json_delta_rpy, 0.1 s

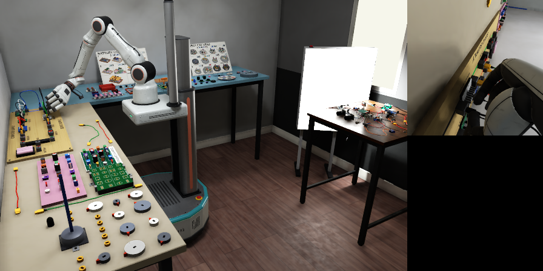R 610 -239 898, 87 -2 -49, 1 100 -2, 4, tips 24 48 155, 25 86 157, 9 60 101, -14 57 90, -31 56 81. Base. Camera 625 1873 1516, -42 -82 -39, -89 46 -2

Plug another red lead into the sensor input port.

{"arm": {"position": {"x": -8.4, "y": -0.8, "z": 7.7}, "rotation": {"roll": 2.0, "pitch": 1.1, "yaw": -2.9}, "little": {"little_x": -0.4, "little_y": -1.0, "little_z": 1.2}}}
